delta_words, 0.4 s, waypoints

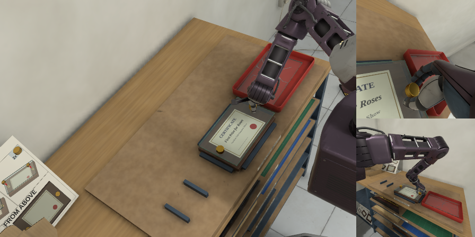R 112 1019 854, 0 100 -1, 3 1 100, 34, tips 13 16 105, 20 62 105, 5 63 105, -8 34 55, -18 33 50. Base. Camera 1089, -12 77 63, 99 15 0

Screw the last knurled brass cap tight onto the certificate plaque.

R right 1 up 1 near 1 ccw 52 tipleft 1 open 1t500500500i500500500m500501501r500500499l500500500 B500500500
